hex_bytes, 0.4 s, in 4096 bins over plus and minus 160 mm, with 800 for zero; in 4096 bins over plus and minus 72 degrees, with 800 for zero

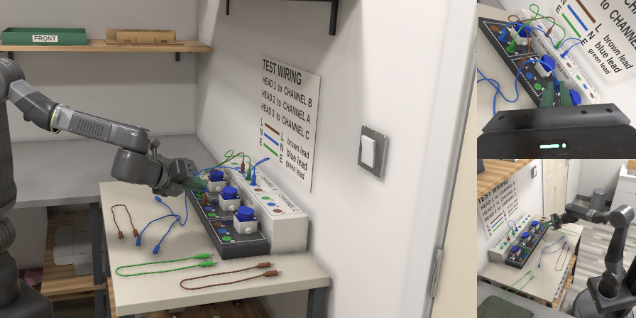R -84 495 1271, 71 40 58, 66 -66 -35, 11. Base. Camera 636, 1 31 95, 100 -4 0

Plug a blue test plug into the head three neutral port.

5B79647A67027D4B7AFFF800800800
